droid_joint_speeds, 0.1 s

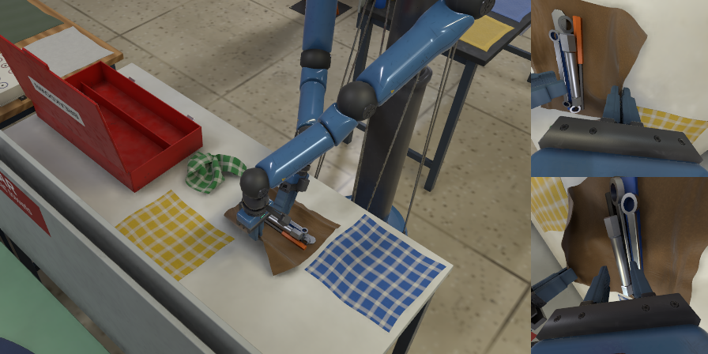R joints -36 1 87 -18 -56 -50, 498 17 58, 58 10 -81, -82 0 -58, 37. L joints -16 51 20 4 -74 -74, 630 37 88, -8 -5 -100, 100 0 -8, 8. Torso joints 828. Base. Camera 1336 678 1305, -52 -45 -72, -68 74 3

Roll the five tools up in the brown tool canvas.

[0.09, 0.06, -0.01, 0.13, 0.00, -0.23, 0.54, 0.00, 0.00, -0.01, 0.00, 0.00, 0.00, 0.94, 0.000, 0.000, 0.000, 0.00]
